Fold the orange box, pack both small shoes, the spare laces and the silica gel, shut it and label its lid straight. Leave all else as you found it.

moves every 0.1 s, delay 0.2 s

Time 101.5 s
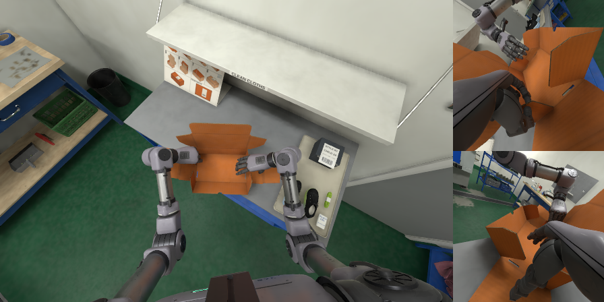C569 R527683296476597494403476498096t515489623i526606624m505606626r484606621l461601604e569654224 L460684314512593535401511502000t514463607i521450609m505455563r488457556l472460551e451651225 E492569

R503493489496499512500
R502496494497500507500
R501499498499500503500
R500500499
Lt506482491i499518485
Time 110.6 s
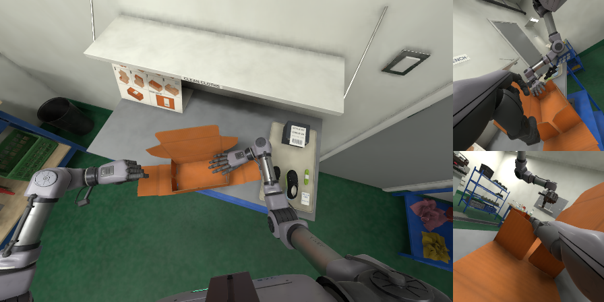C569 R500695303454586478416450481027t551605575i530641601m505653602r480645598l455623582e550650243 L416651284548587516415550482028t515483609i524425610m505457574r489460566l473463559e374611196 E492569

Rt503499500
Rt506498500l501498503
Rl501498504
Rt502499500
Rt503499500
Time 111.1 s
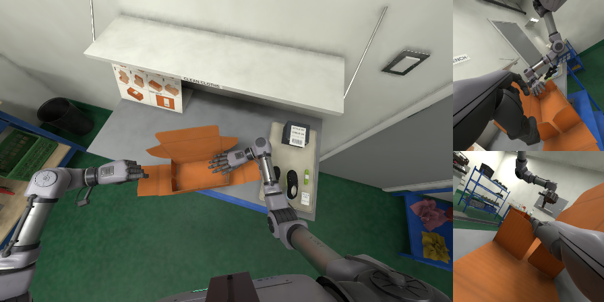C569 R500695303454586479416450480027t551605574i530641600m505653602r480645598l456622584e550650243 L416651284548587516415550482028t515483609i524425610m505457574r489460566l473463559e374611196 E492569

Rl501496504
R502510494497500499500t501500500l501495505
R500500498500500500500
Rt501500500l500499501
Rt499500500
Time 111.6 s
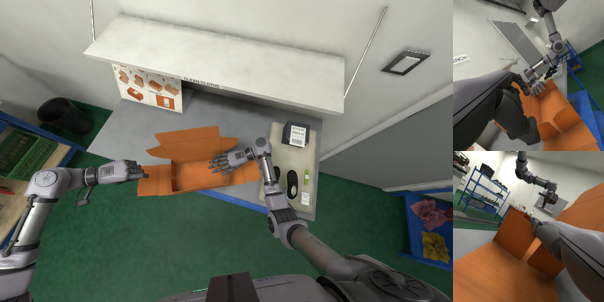C569 R500695303453586479416450480027t552605574i530641600m505653602r480645598l456620587e550650243 L416651284548587516415550482028t515483609i523425610m505457574r489460566l473463559e374611196 E492569

Rt498500500l500501499
Rl500501499
Rt497501500l500501499
Rl500501499 Lt500498500
Rl500501499 L505506503501500504500t500495500i499504500
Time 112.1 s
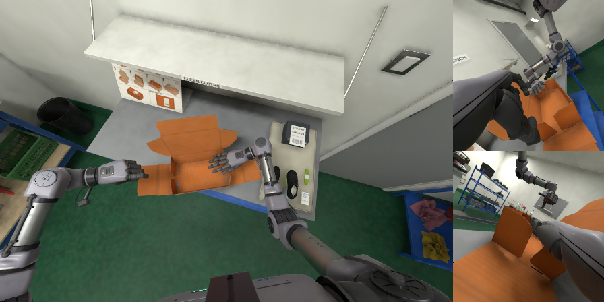C569 R500694303453586480416450479027t551605574i530641600m505653602r480645598l456621587e550650243 L416651284548587516415550482028t515483609i523425610m505457574r489460566l473463559e374611196 E492569

Rt503499500 L512515509504500509500t500494500i499505500
Rt506498500 L520522516507501514500i499505500
L524527519508501518500t500497500i499504500
Rt504499500 L526531522509501521500
L526532522509500521500t501501499i500502499
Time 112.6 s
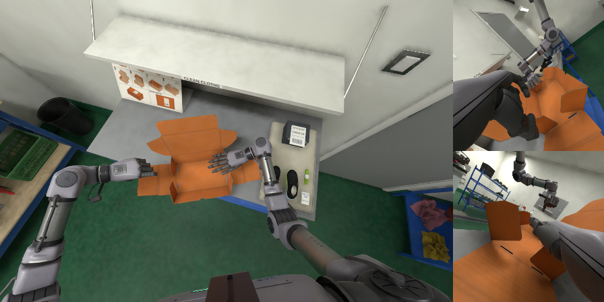C569 R499694303453586480416450479028t553605574i530641600m505653602r480645598l456622585e550650243 L422659289534592521408537486020t515477609i523430610m505457574r489460566l473463559e380621198 E492569

L520532520507500516500t501495498i500507497m500500498r500500498l500500498
L513535516505500511500t500499500i500499500m500500501r500500501l500500501
L506532511502500506500t500498500i500502500m500500499r500501500l500499500
L503526506t499502501i500496502m500500501r500500501l500500501
L500516503t500501500
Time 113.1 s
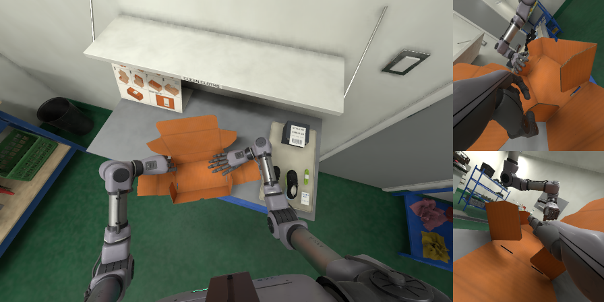C569 R500694303453586480416450479028t556604574i530641600m505653602r480645598l456622585e550650243 L431677301508594533401512490014t516474608i523434609m505457574r489460565l473463559e413646207 E492569

hold
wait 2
L500501499
hold
hold
L501500501
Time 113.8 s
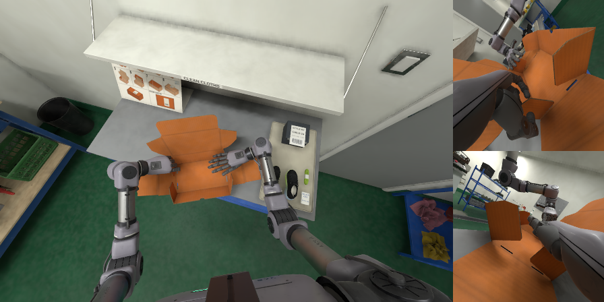C569 R499694303453586480416450479028t556604574i530641600m505653602r480645598l456622585e550650243 L431682302506594533401510490017t516475608i523431610m505457574r489460566l473462560e419649209 E492569

hold
Rl500499501
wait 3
L500500500t500498500i500503500
Lt500495500i500505500
L501500501i500505500
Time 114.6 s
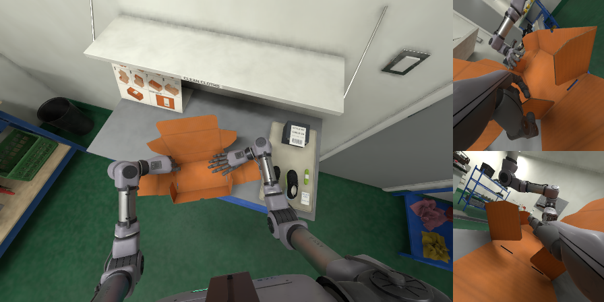C569 R499694303453586480416450479028t556604574i530641600m505653602r480645598l456622585e550650243 L432682302506594533401510490017t516475608i523431610m505457574r489460566l473463560e419649209 E492569

Li500505499
Rl500500501 L502500500i500505500
Lt500499500i500505500
L501500500t500498500i500505500
Rl500500501 L501500501500501500500t500497500i500505500
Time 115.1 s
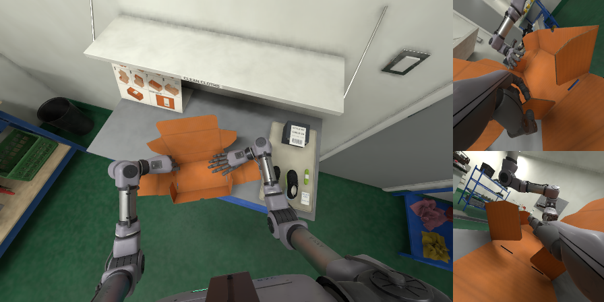C569 R499694303453586480416450479028t556604574i530641600m505653602r480645598l456622585e550650243 L432682303506594533401510490008t516470608i522438609m505457574r489460566l473463560e420649209 E492569

Lt500496500i500505500
L501500500t500496500i500505500
L502500500t500496500i500505500
R501502498 L502501499t500496500i500504500
R501494497 L502502498501499500500t500496500
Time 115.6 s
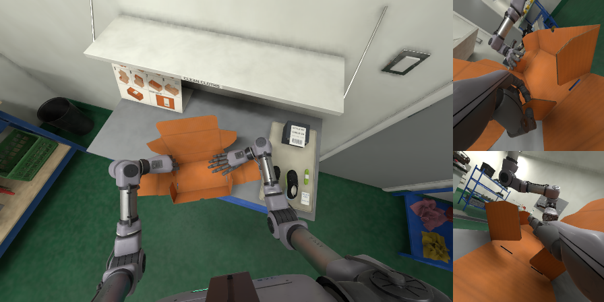C569 R499694303453586481416450479028t556604574i530641600m505653602r480645598l456622586e550650243 L433682303507594533401510491000t516466608i521446610m505457574r489460566l473463560e420649210 E492569

R501485495 L501503496t500497498i500504497
R505478487498501500500l500501498 L502505494t501490494i499510492m500500497r500500498l500500498
R509477478497502500500 L502508494500499500500t503483490i499516487r500500497
R513482469497503499500l500502497 L503509493501499500500t504481489i499517487m500500497l500500497
R515487465497503499500l500502497 L503510493501499499500t504480489m500500497r500500497
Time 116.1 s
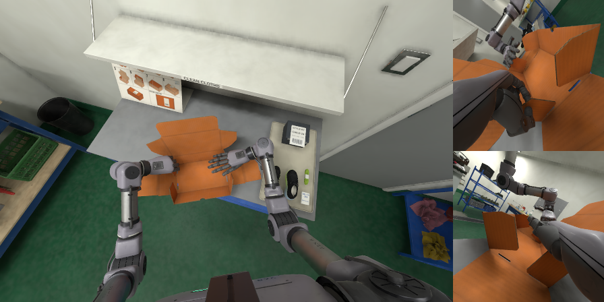C569 R500688301453586480416450480028t556604574i530641600m505653602r480645598l456621587e551651239 L433683302506594534401510490000t515464608i521450609m505456573r489460565l473463559e421650208 E492569

R514492470497502500500 L503509495m500500497r500500497l500500498
R511495479498501500500 L502508497m500500497l500500498
R506497489 L502507499500500500500t505481490m500500497r500500497l500500498
R503499496499500500500
Lm500500497r500499497l500499498
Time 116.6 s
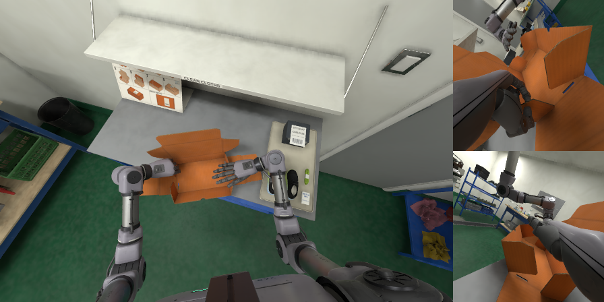C569 R507681286453586478415450486028t556604574i530641600m505653602r480645598l456620588e557654223 L434685300506593536401511488000t514463607i521451609m505456568r489460561l473462556e421650204 E492569

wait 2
Lm500499498r500499499l500499498
hold
R502500500
R503500500
hold
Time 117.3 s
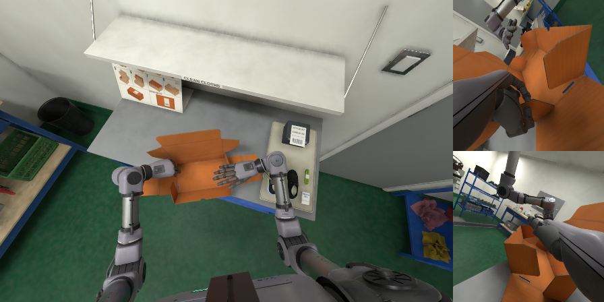C569 R507681285453585478415450487028t556604574i530641600m505653602r480645598l456620588e558654222 L434685300506593536401511488000t514463607i521451609m505455563r488458557l472461552e421650204 E492569

hold
hold
R501507499501501499500
R500515498
R500519499
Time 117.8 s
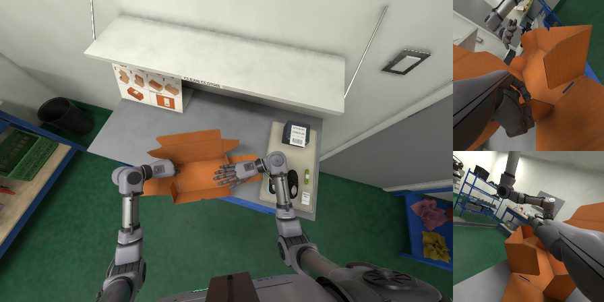C569 R508681285453586478414450487028t556604574i530641600m505653602r480645598l456620588e559654222 L434685300506593536401511488000t514463607i521451609m505455563r488458556l472461551e421650204 E492569

R500519501
R500516502
R500512503
R499508508
R497506514
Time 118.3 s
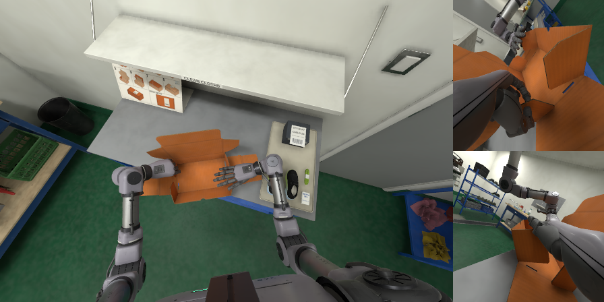C569 R507691285454586478414450487028t556604574i530641600m505653602r480645598l456620588e557654222 L434685300506593536401511488000t514463607i521451609m505455563r488458556l472461551e421650204 E492569

R496506517501501500500
R495508517502502500500
R495510517503502499500t497500501
R495512516504502499500t498500501 L502506499
R495512511 L503506499
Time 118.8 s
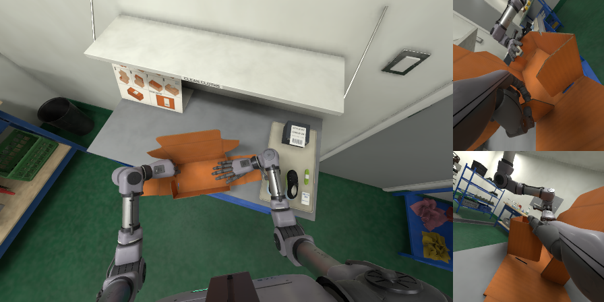C569 R504692294452585480415449488028t556604573i530641600m505653602r480645598l456620588e555653229 L434685300506593536401511488000t514463607i521451609m505455563r488458556l472461551e421650204 E492569

R496510506t502499501l500501499
R498510500501500499500l500502497
R500509495500499499500 L503506500
R501509491498499499500l500501498
R501510490498499498500t505498501l500501497
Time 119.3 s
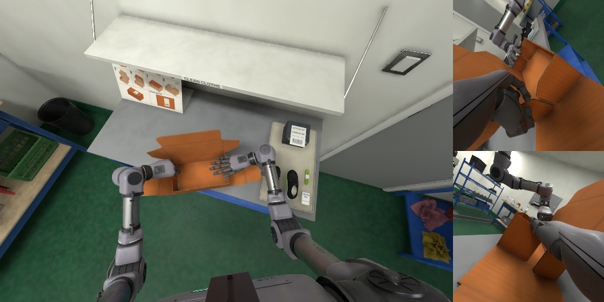C569 R501694299452586483415449487027t551605574i530641600m505653602r480645598l456621586e553652235 L434685300506593536401511487000t514463607i521451609m505455563r488458556l472461551e422650204 E492569

R501510491t506498501l500501497 L503506499
Rt508497501l500501497
Rt507497500l500501497
Rl500501497 Lt506481490i499517486r500499499l500499499
Rt509496500l500501496 Lt505485493i499514490
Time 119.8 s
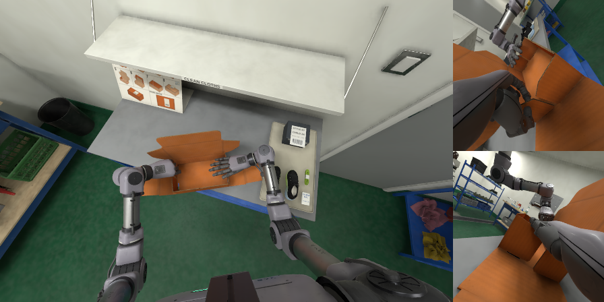C569 R501694298452586481414450487027t552605575i530641600m505653602r480645598l456622586e552652234 L434685300506593536401511487000t514463607i521451609m505455563r488458556l472461551e422650204 E492569

R503510494499500499500l500502495 L502505499t502495498i500505497r500500501l500500501
R502509496498500499500t507497500 L502504499t500501500i500500501r500501501l500501501
R502509497t508497500l500500499 L502503499i500499500
R502509496499500499500t507497500l500501500 L501501499t500501500i500498500
Rl500499502 Lt500501500
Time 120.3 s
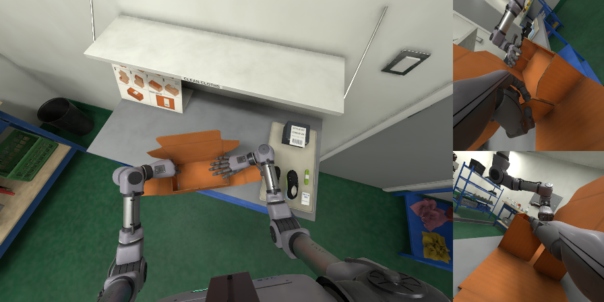C569 R501695298453585479414450489028t554604574i530641600m505653602r480645598l455624581e552652235 L435686300506593536401511488000t514465607i521451609m505455563r488458557l472461552e422650204 E492569

R501508494l500499503 L499499498t500503500i500497500
Lt500507501i501491501m500501503r500501502l500501502
L499497498t500510501i501486501m500501506r500501505l500501505
Rl501498503 L499491498t501511502i502485501r500502506
Rl501497504 L499483497t501511501i501487500m500500506r500501506l500501505
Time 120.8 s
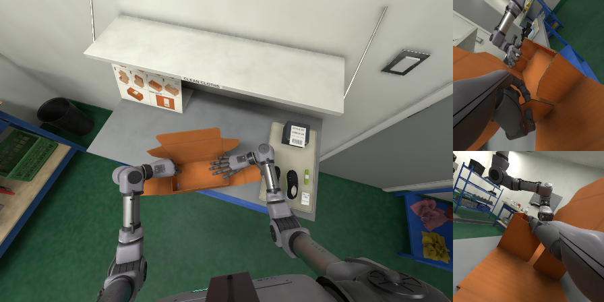C569 R501695299453585479414450489029t557603574i530641600m505653602r480645598l455624582e552652236 L434685300506593536401511488006t514470607i522443609m505456564r488459558l473462553e422650204 E492569

Rl501497504 L498472495499500499500t501511503i501489500m500500506r500501504
Rl501496505 L495464492498500497500t501507501r500500503
Rt503499501i500503496 L485461486495502491500t500503499l500500501
L475462481491503484500t500499498
Rt502499501 L469465479489503479500t500498499
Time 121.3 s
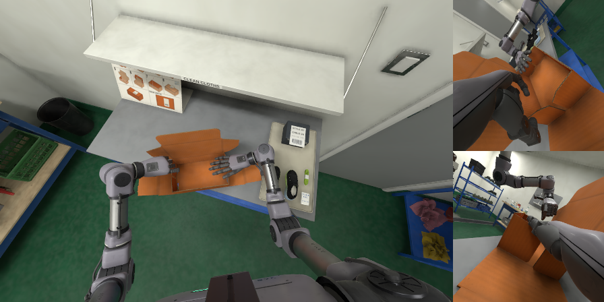C569 R501694299453586479414450489029t557603574i530641600m505653602r480645598l456622585e552652236 L433671298510594534402515488030t516485610i523425610m505456573r489460565l473463559e414647204 E492569

L468468479488503478500
L472473482490503480500
L477479486492502483500
L487489491495501490500
Rt503499500l500499501 L496497496
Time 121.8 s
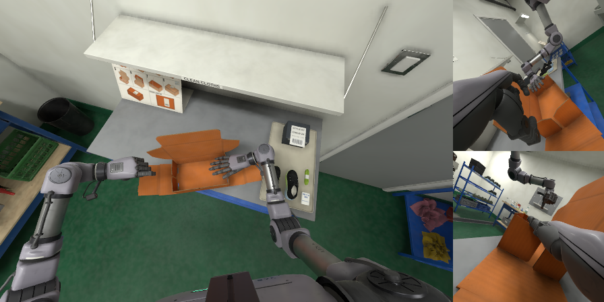C569 R501695299452585480414450489029t556604575i530641600m505653602r480645598l456621586e552652236 L419653287543589515412545488028t516483609i523425610m505456574r489460566l473463559e380620200 E492569

hold
hold
Rt504498500
Rt504498500l500499501 Lm500500501
Rt503498500 Lt500501504i500496506m500500506r500500502l500500501
Rl500500501 Lt499509512i501486514m500497523r500501516l501502507
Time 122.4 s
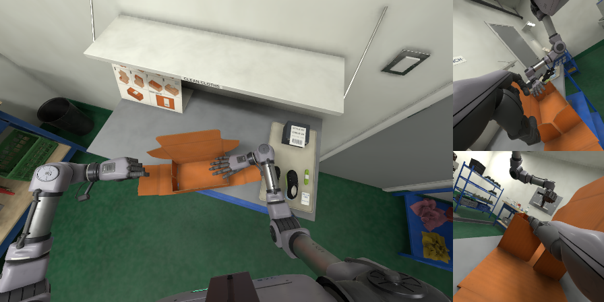C569 R501695299452586480414450489028t555604574i530641600m505653602r480645598l456621586e552652236 L417651286549587512414550487028t516483609i523425610m505456574r489460566l473463559e377617200 E492569

Rt502499501 Lt499520515i502476514m500474543r500486542l500497529
Rt504498501 Lt500525510i502477508m500451543r497456553l495472547
Rt504499501l500499501 Lt500520503i501488502m500442527r495441538l488440537
Rl501498503 Li501494499m500466508r496448514l487439514
Lm500481500r498476500
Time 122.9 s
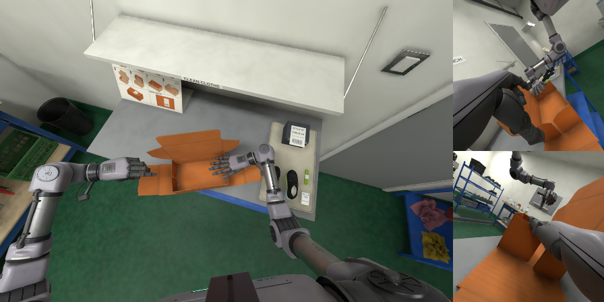C569 R501694299452586480414450488029t555604575i530641600m505653602r480645598l455623584e552652236 L417651286548587512414550487081t515506624i526398625m505423623r488435618l471450601e377617200 E492569

Rl500499502 Lr499488498l497487495
L496503498t500498501i500502501m500502500r500499499l502508503
L482513495501498499500t500495501i500505500m500509499r500504499l502509504
L468522492502496499500t500491501i499508500m500511500r501509500
Rl501498502 L462526490502495499500t500489501i499509500m500511500r501510500l501505502
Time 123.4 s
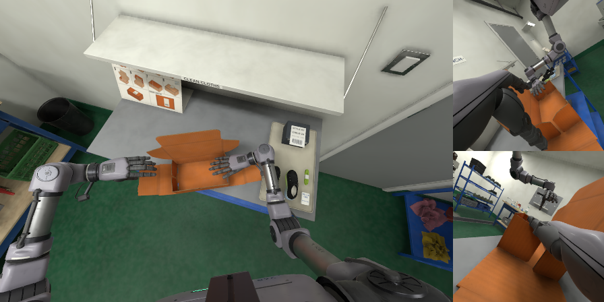C569 R501694299452586480414450488029t556604575i530641600m505653602r480645598l456623585e552652236 L415652286549586513414550487096t515511623i526398625m505397626r484397622l462404606e377617200 E492569

Rt502499500l500499501 L462526491502495499500t500489501i499509500m500510501r501511500l501507502
Rl500498501 L462527490502495499500i499510500m500511500r501511500l502509501
Rl500500499 L462527490502496499500t500496499i499511500m500510500r501511500l501506500
Rl500500499 L462527491502496499500t500494499i500504500m500505500r500505500l501504500
Rl500500499 L464528492502495499500t500491500i500504500m500503500r500504500
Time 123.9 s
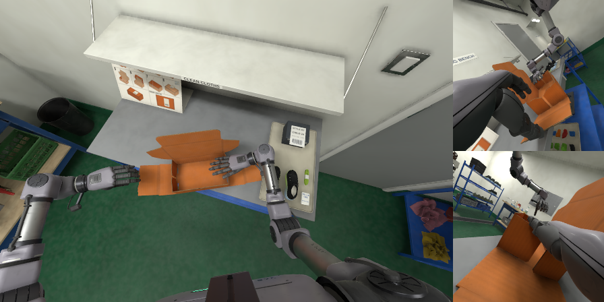C569 R501694299452586481414450488029t555604574i530641600m505653602r480645598l456621587e552652236 L395666282550584521417553481068t515497625i524413626m505415626r486414622l464417610e376615198 E492569

Rl500500498 L472531493501496498500t500502500i500501500
Rl500501497 L482534495501498497500t500493500i499508499m500504499
Rl500502496 L493535498501499496500t500500499i500501500m500501500
Rl500502495 L504534499500500495500t500498499i500501500
Rl500502495 L518526502500501494500t500498499i500498500
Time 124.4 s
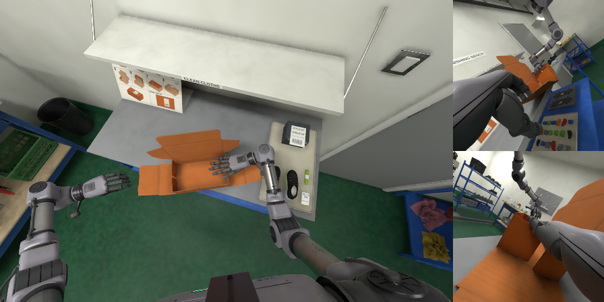C569 R501694299452586481414450488029t555604574i530641600m505653602r480645598l456622586e552652235 L380682279553580528422559478054t515490625i523421625m505421625r486419622l465419610e381621208 E492569

Rl500502495 L527514504500501494500t500497500
Rt503499500l500501496 L527496503500502495500
Rl500500499 L524480502499503496500
Rt503499500 L526474504499505498500
Rl500499502 L531477505499506499500
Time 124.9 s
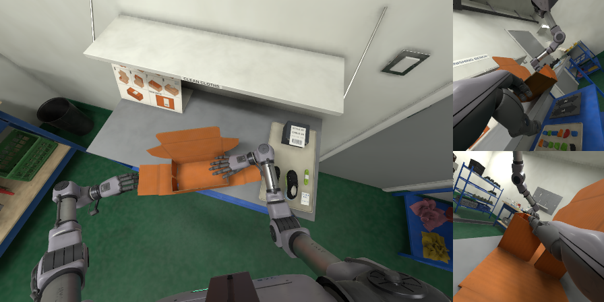C569 R501695298453585478414450489028t555604574i530641600m505653602r480645598l455625579e552652236 L391688281562574527428567480052t515487624i523420625m505420626r486419622l465419610e388628217 E492569

Rl500499503 L536485505499506499500
Rt503498501l501498504 L538490506499506498500
L538495508499506497500
Rl501498504 L538497508499505496500
L537498506500503496500
